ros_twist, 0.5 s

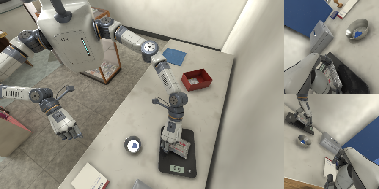R 500 -53 983, 34 10 -94, 79 51 34, 19, tips 17 23 106, 17 71 108, 6 44 74, -10 40 66, -21 39 60. L 620 337 903, 17 16 -97, -72 69 -1, 74, tips 15 -2 124, 24 -90 125, 6 -91 126, -11 -42 56, -22 -42 51. Camera 762 184 1533, -57 13 -81, 27 96 -4

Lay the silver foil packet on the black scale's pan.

right_twist: {linear: {x: 0.000, y: 0.000, z: 0.000}, angular: {x: 0.00, y: 0.00, z: 0.00}}
right_gripper: {position: 0.019}
right_thumb: {thumb_x: 0.000, thumb_y: 0.000, thumb_z: 0.000}
right_index: {index_x: 0.000, index_y: 0.000, index_z: 0.000}
right_middle: {middle_x: 0.000, middle_y: 0.000, middle_z: 0.000}
right_ring: {ring_x: 0.000, ring_y: 0.000, ring_z: 0.000}
right_little: {little_x: 0.000, little_y: 0.000, little_z: 0.000}
left_twist: {linear: {x: -0.002, y: 0.021, z: -0.028}, angular: {x: -0.02, y: -0.01, z: 0.00}}
left_gripper: {position: 0.059}
left_thumb: {thumb_x: 0.000, thumb_y: 0.000, thumb_z: 0.000}
left_index: {index_x: 0.000, index_y: 0.000, index_z: 0.000}
left_middle: {middle_x: 0.000, middle_y: 0.000, middle_z: 0.000}
left_ring: {ring_x: 0.000, ring_y: 0.000, ring_z: 0.000}
left_little: {little_x: 0.000, little_y: 0.000, little_z: 0.000}
